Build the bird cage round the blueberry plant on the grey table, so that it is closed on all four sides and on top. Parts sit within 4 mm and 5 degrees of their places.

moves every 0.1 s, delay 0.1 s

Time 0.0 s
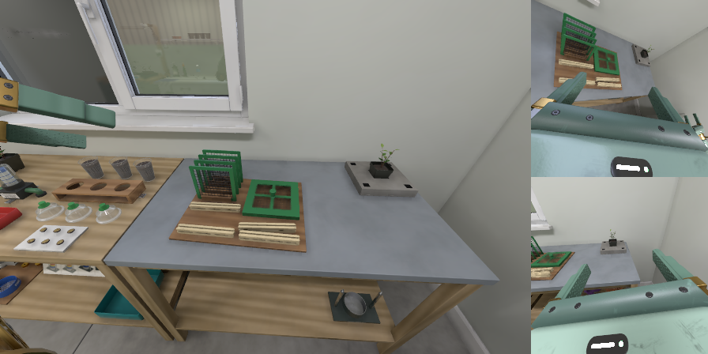C535 R624562261513507599597480488110e584607163 L441528314557550566582457462110e374563282 E525535

hold
B501501503
B505503513
B510505525
B515508537
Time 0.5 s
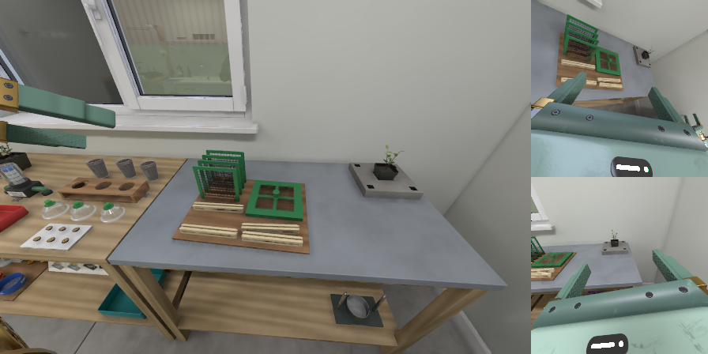C535 R624562261513506599597480488110e584607164 L441528314557550566582457462110e374563283 E525535

R500500501 B520511548
B523513558
B526515565
B528516570
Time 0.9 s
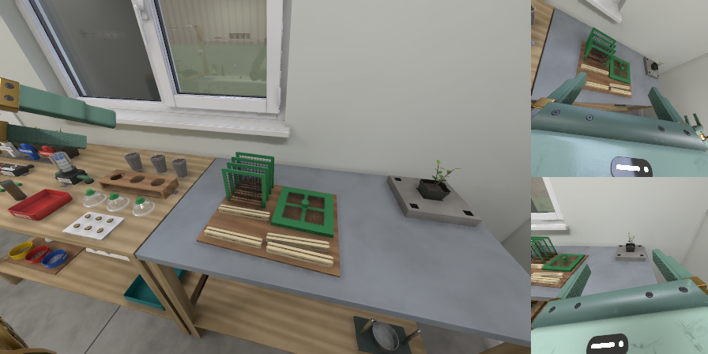C535 R624562261513507599597480488110e583607159 L441528314557550566582457462110e376563284 E525535

B529517573
B529518575
B529518574
B528516571
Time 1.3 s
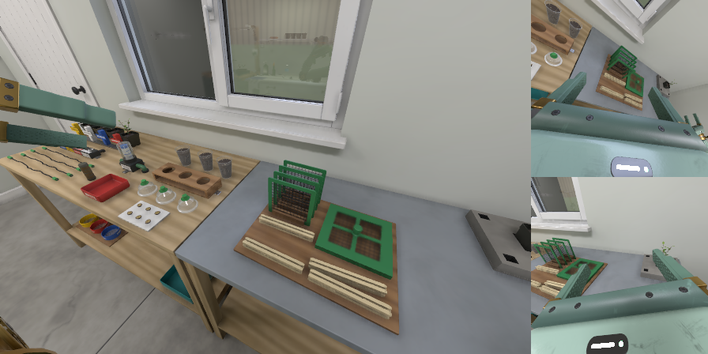C535 R624562261513507599597480488110e583607159 L441528314557550566582457462110e376563284 E525535

L500499499 B526515566
B523513559
B520511549
B516509539
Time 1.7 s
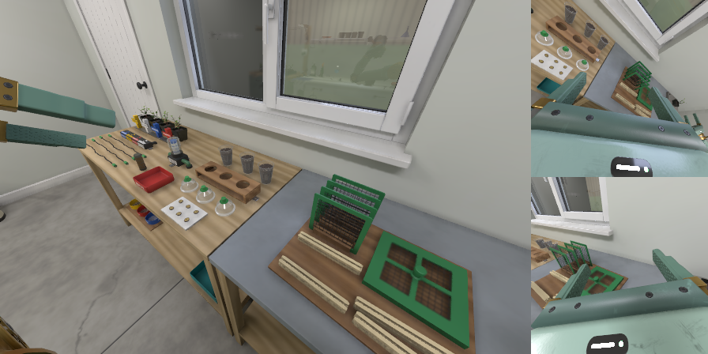C536 R624562261513507599597480488110e584607163 L441528314557550566582457462110e374563282 E525535

B511506528
B506503515
hold
hold
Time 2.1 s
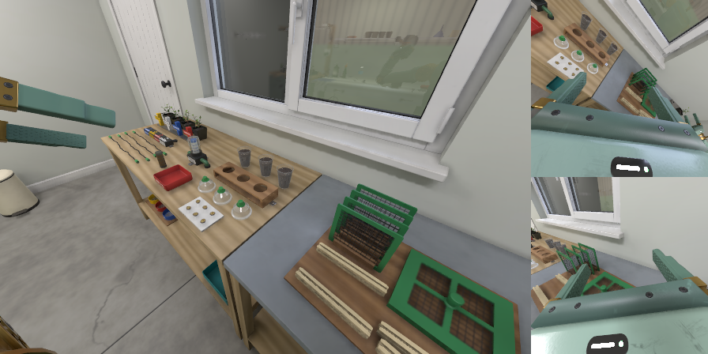C536 R624562261513507599597480488110e584607163 L441528314557550566582457462110e374563282 E525535

hold
hold
E499500
E484500
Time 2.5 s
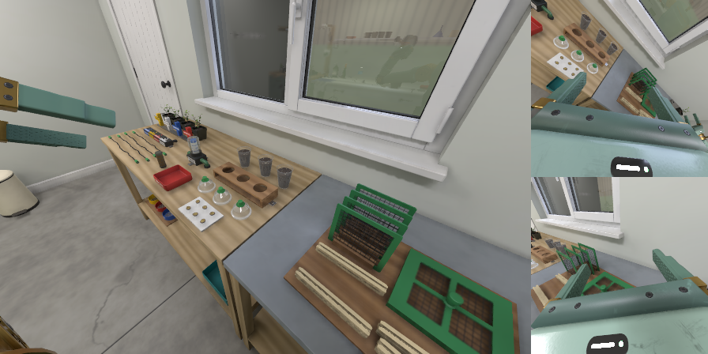C535 R624562261513507599597480488110e584607163 L441528314557550566582457462110e374563282 E525535

E456500
E422500
E394500
E380500
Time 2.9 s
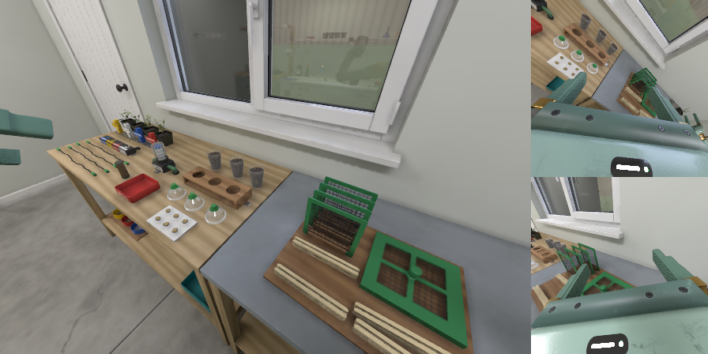C535 R614562287492507599597480509110e596607183 L424528299541550576588457480110e366563255 E513535

E383500
E403500
E437500
hold
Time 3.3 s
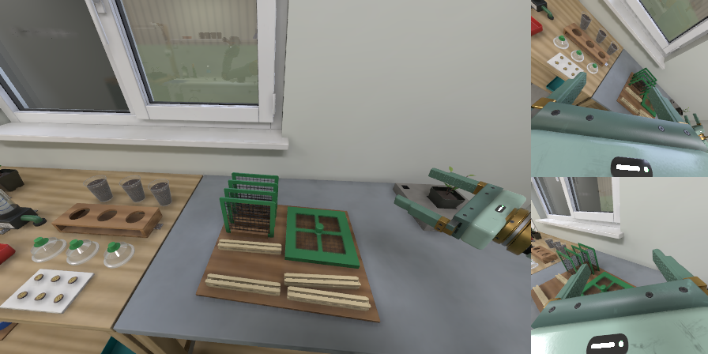C535 R578562330450507586584480550110e606607228 L401528260505550587588457520110e367563195 E488535

hold
hold
hold
hold
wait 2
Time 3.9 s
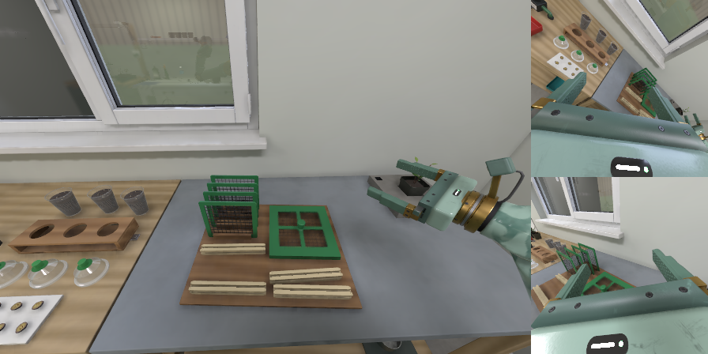C535 R567562338441507580578480559110e606607240 L398528249495550587586457529110e372563180 E481535

R500499499
R498498499500499502500
R495495498500498504500e502499500
R493492497501497505500e504497499
R491490495501495508500e504496499
R489487493500494511500e504496498
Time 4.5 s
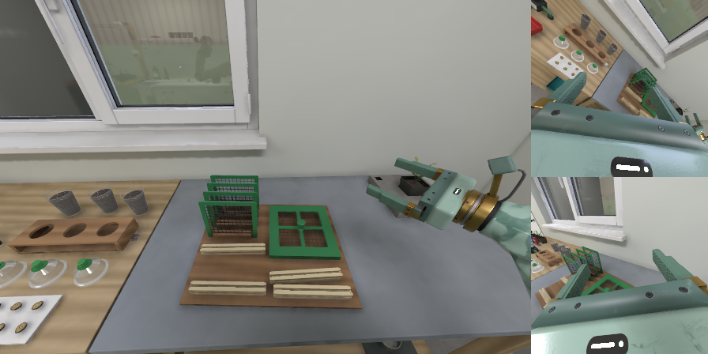C535 R565560337438503579577483561110e607606240 L398528249495550587586457529110e372563180 E481535

R488484492498493514500e505496499
R488482492496492518500e506495500
R489480491494491522500e506494499
R491478491491490526500e506494499
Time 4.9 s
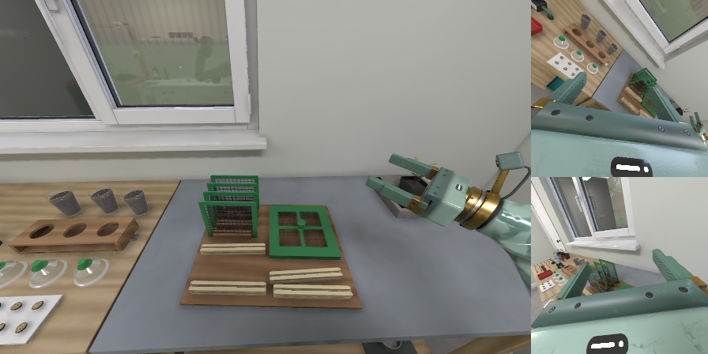C535 R559553334431491572572502569110e609604240 L398528249495550587586457529110e372563180 E481535

R493476491487488529500e507493500
R496475492483487532500e508493500
R499475494480486536500e508493500
R503476497477485538500e508492500
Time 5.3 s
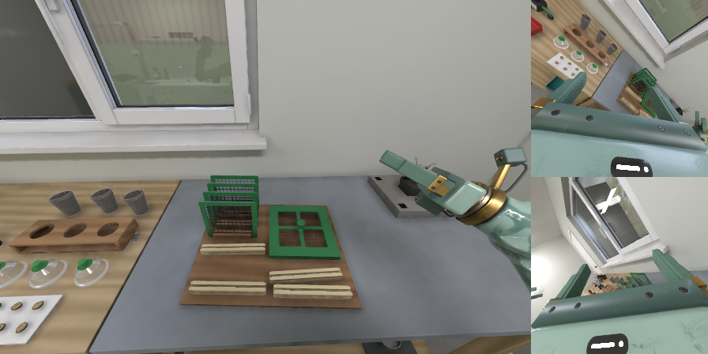C535 R556543330427473563549544575110e612601240 L398528249495550587586457529110e372563180 E481535

R507478501474484539500e508491500
R511481505472484541500e508491501
R514486510469484543500e508491501
R515492515466483544500e508490501
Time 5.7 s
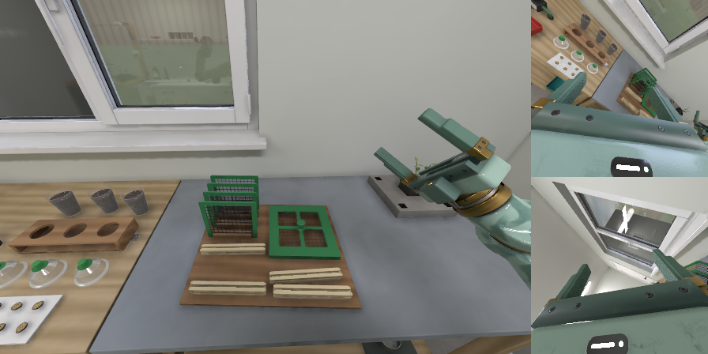C535 R559534331435454561492584554110e617597240 L398528249495550587586457529110e372563180 E481535

R516499519464483545500
R517508523462484545500
R515517526460485545500
R512527526458486545500
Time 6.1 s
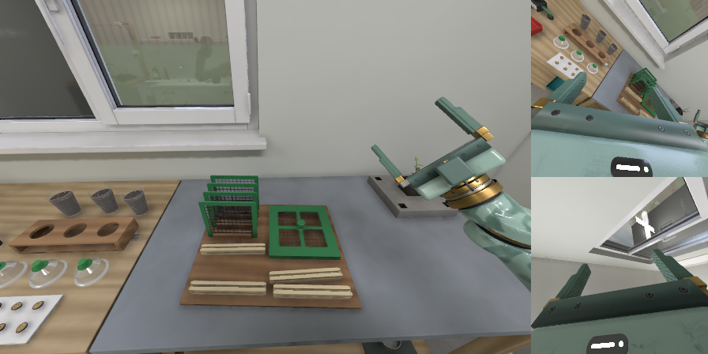C535 R566533339451451573428569498110e620592241 L398528249495550587586457529110e372563180 E481535

R508536524457488545500
R504544521455491544500
R500551516454493542500
R496556509454495540500
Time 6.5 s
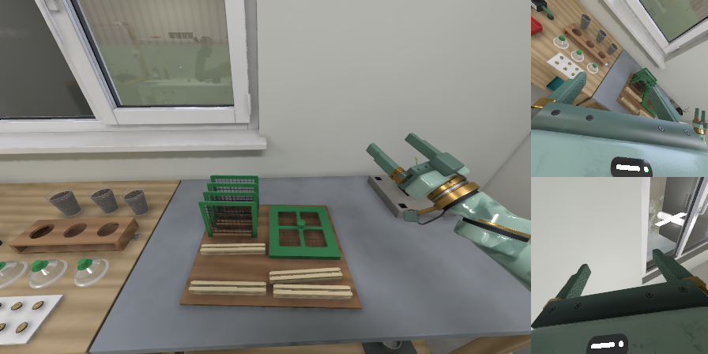C535 R570546349462472588408503461110e624587242 L398528249495550587586457529110e372563180 E481535

R492558501454498538500
R488559493453500535500
R486558485453502532500
R485554477454504528500
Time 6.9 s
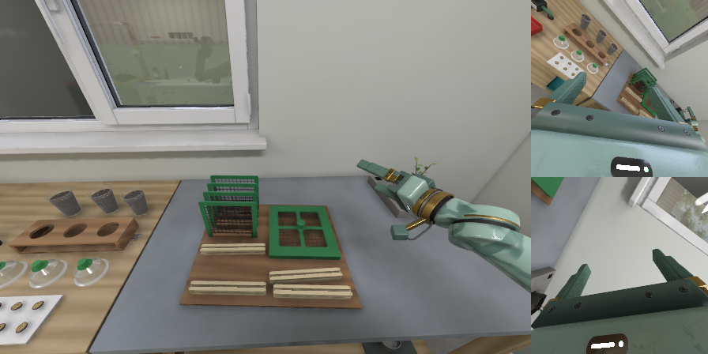C535 R567571352462514591432428482110e627582243 L398528249495550587586457529110e372563180 E481535

R484550471455505524500
R485544466457506521500e506488506
R486538463459507518500e504491505
R486531461461507514500e504492506
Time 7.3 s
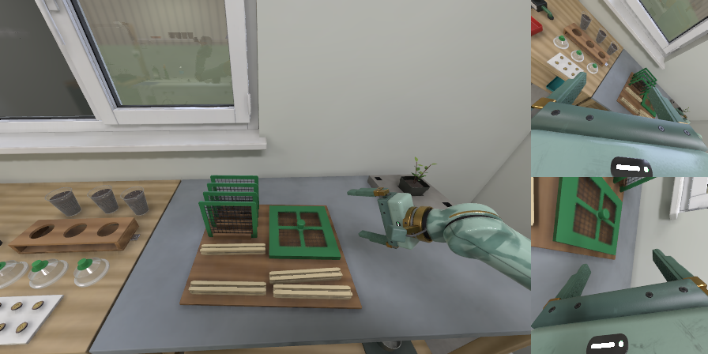C535 R561595341453553570468415543110e630577245 L398528249495550587586457529110e372563180 E481535

R488525460464507511500e504490506
R490519462467506509500e504491505
R491514464470505507500e503493505
R493510467474505505500e502494504
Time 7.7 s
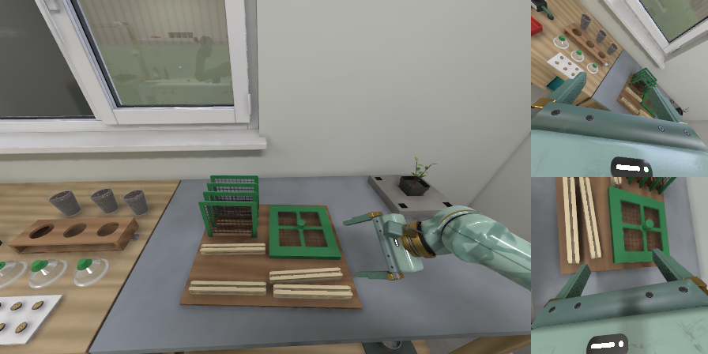C535 R555609322445576535493454589110e631573247 L398528249495550587586457529110e372563180 E481535

R495507471478504503500e502493504
R496504476481503502500e502495504
R497503481484502502500e501496505
R498501486489501501500e501496504
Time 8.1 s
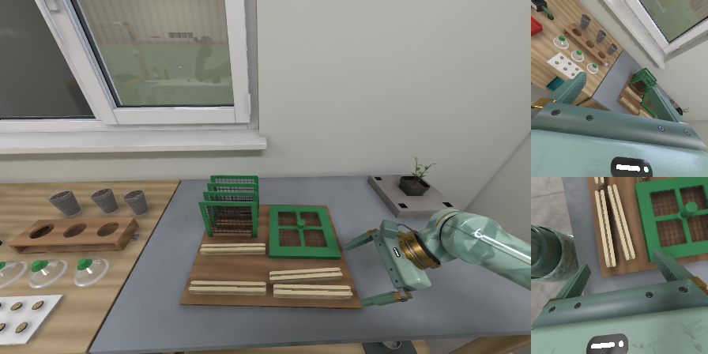C535 R552612310442581513500484599110e632571249 L398528249495550587586457529110e372563180 E481535

R499500490493501500500e500498502
R499500495
R500500499499500500500
R500500500
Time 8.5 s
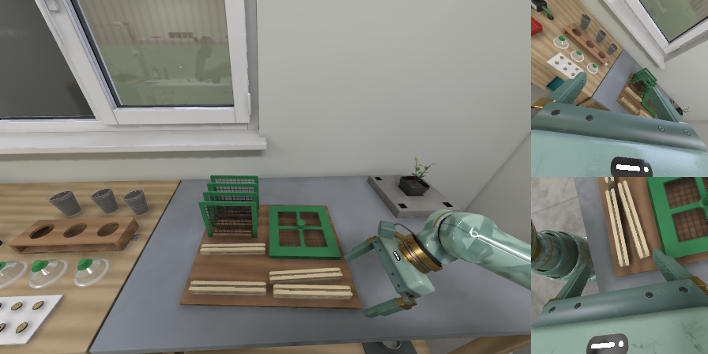C535 R551613304441581502503500600110e632570249 L398528249495550587586457529110e372563180 E481535

hold
hold
R498500500500500500477
R495502501500500500460
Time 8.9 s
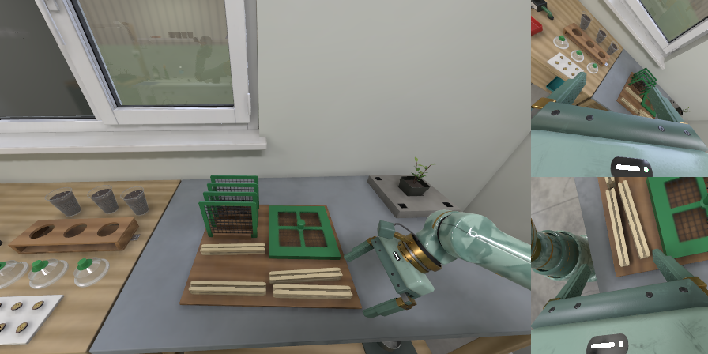C535 R551613304441581501503500600110e632570250 L398528249495550587586457529110e372563180 E481535

R494502501500500500472
R495502501500500500472
R495502501
R495502501500500501494
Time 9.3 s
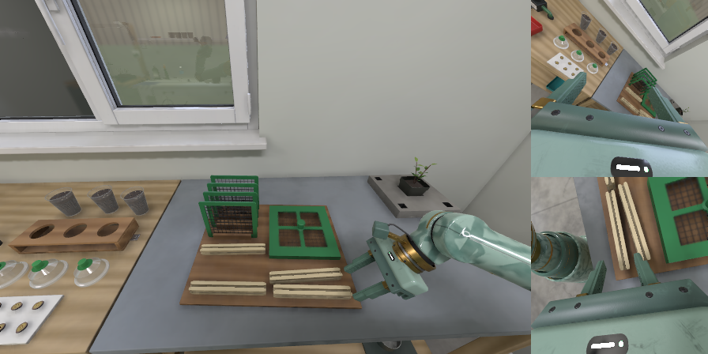C535 R549614304441581501502500600050e632569252 L398528249495550587586457529110e372563180 E481535

R495502501
R494502501
R494503501
R496506501
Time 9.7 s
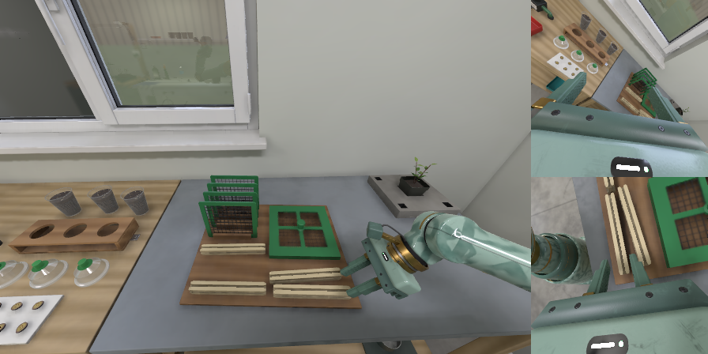C535 R546615305441581501502500600036e632569255 L398528249495550587586457529110e372563180 E481535

R498513501
R499521500
R500523499
R500519500
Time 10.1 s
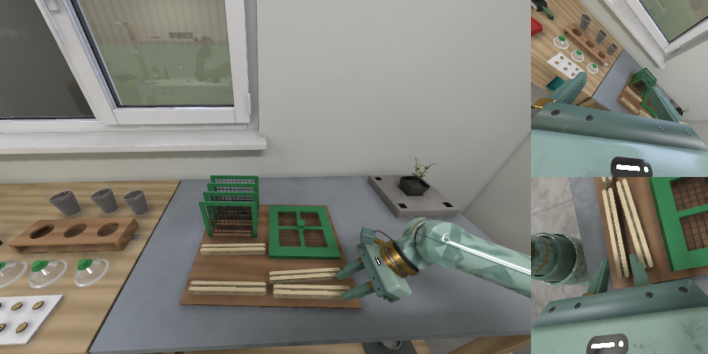C535 R545622306441581501502500600036e631569257 L398528249495550587586457529110e372563180 E481535

R500511500
hold
hold
R500499499500500500464
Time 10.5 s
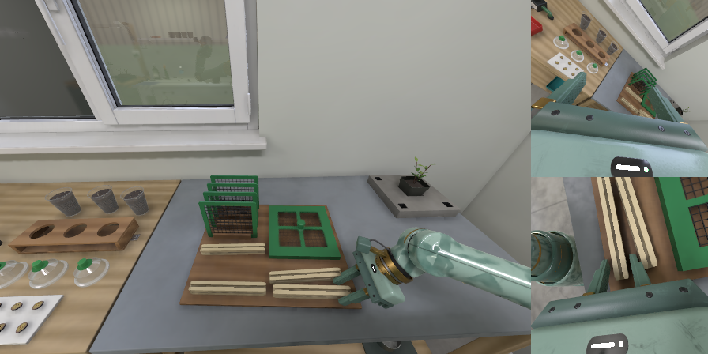C535 R545627306441581501502500600036e631571257 L398528249495550587586457529110e372563180 E481535

hold
R500500500
hold
hold
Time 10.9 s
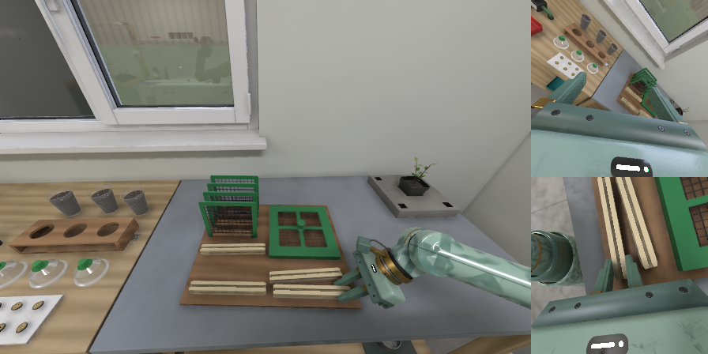C535 R545627306441581501502500600021e631571257 L398528249495550587586457529110e372563180 E481535

hold
R501488500501500499500
R505476501502499498500e503492498
R516471502504495496500e504493491
R527472504507492493500e503496486
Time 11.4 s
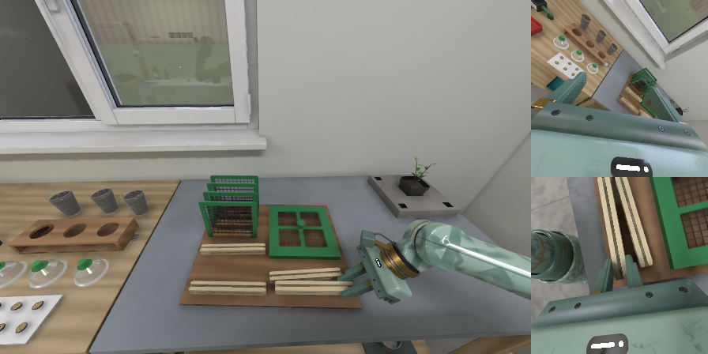C535 R547620306443582502501498600021e632569257 L398528249495550587586457529110e372563180 E481535

R535475508510490491500
R539478512511489490500
R541481514511489489500
R541482516511489488500
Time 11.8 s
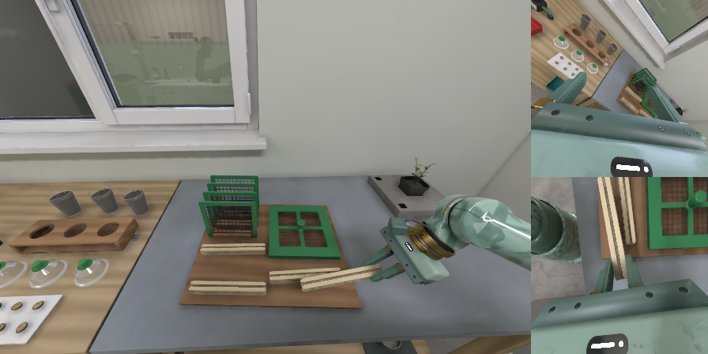C535 R563609310454589507484484597021e633568250 L398528249495550587586457529110e372563180 E481535

R542483518511489489500
R542484519511488489500
R541484519511489489500
R541484520511489489500
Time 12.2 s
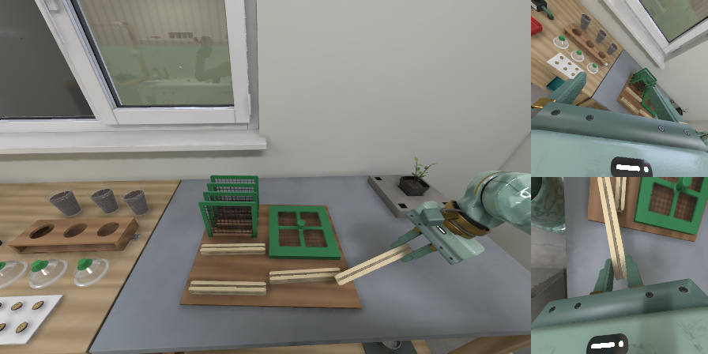C535 R581602318468593515464473589021e633567248 L398528249495550587586457529110e372563180 E481535

R541485521511489489500
R541486522512489489500e498507501
R541486523512489488500e498508502
R541485523511489488500e498507505
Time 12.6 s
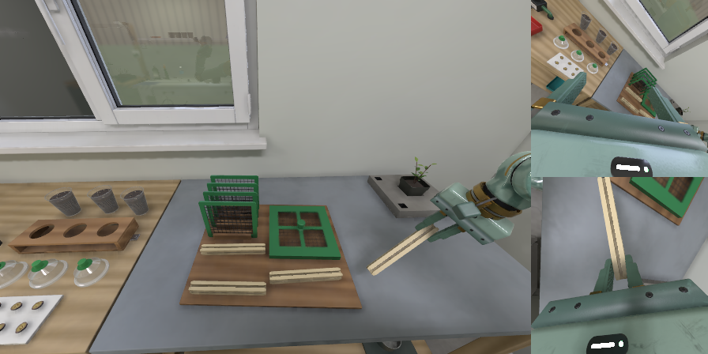C535 R597596325478594525447467578021e633568247 L398528249495550587586457529110e372563180 E481535

R541485523511489489500
R541487524512489489500
R541487525512489489500
R540487525512489489500
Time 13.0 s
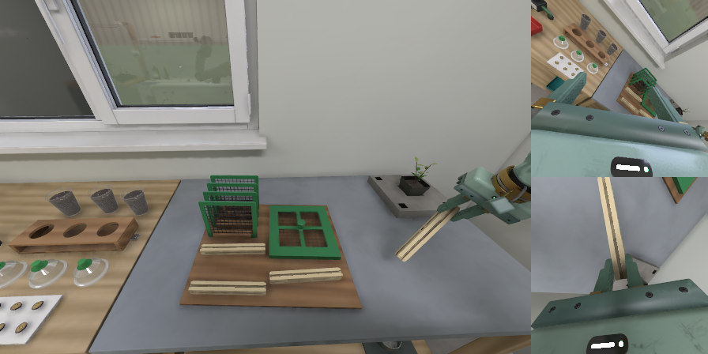C535 R617589337489591540427466559021e632570250 L398528249495550587586457529110e372563180 E481535

R540488526512489489500
R540488526511489488500
R539488527511489488500
R538489527512489489500
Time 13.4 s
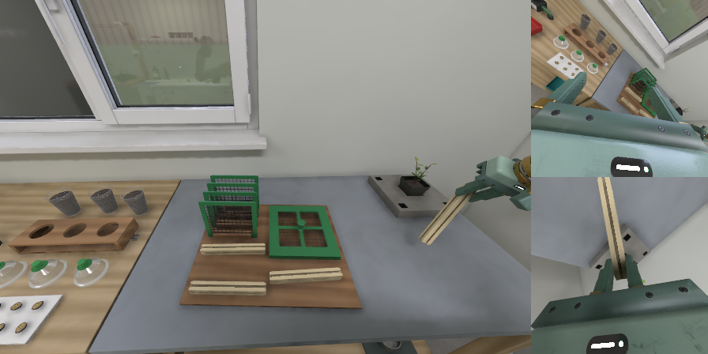C535 R634584348496585553413471540021e631573255 L398528249495550587586457529110e372563180 E481535

R538489528512489489500
R538490529512489488500
R538491530512489488500
R536493530512489489500
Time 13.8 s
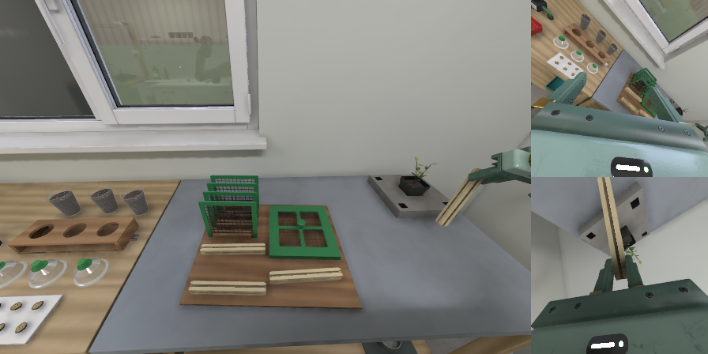C535 R648580359498576565405479522021e630572262 L398528249495550587586457529110e372563180 E481535

R534494532512489489500
R532497533512490489500
R526499530510492490500
R519500523508494492500
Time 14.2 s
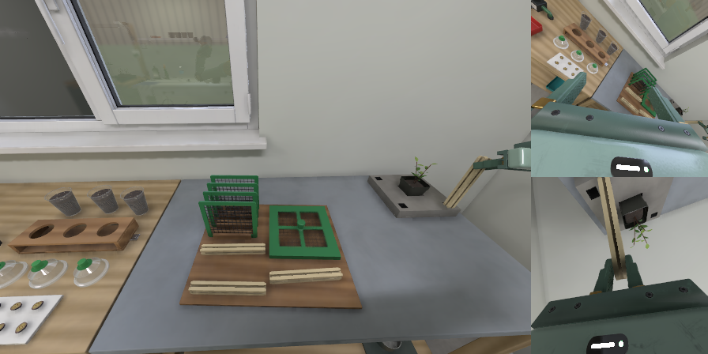C535 R663578373497564576400492502021e629564272 L398528249495550587586457529110e372563180 E481535

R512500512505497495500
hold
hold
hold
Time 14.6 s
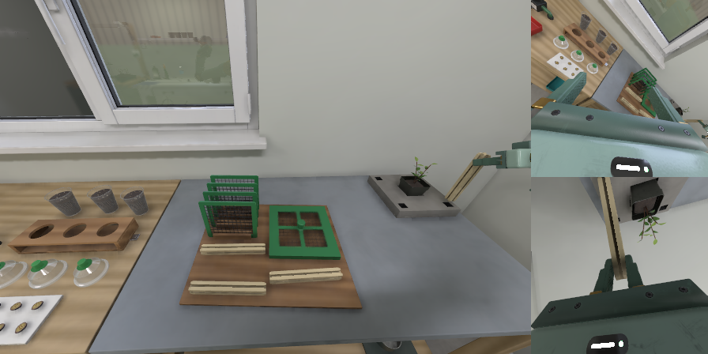C535 R668579379497559581400500496021e628559277 L398528249495550587586457529110e372563180 E481535

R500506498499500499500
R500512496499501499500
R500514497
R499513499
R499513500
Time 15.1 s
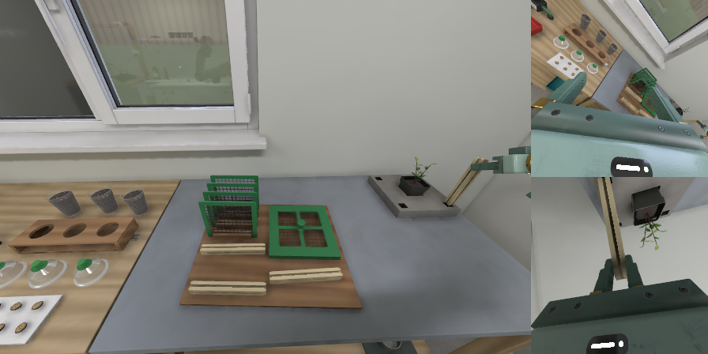C535 R668583378498559580400501497021e628562276 L398528249495550587586457529110e372563180 E481535

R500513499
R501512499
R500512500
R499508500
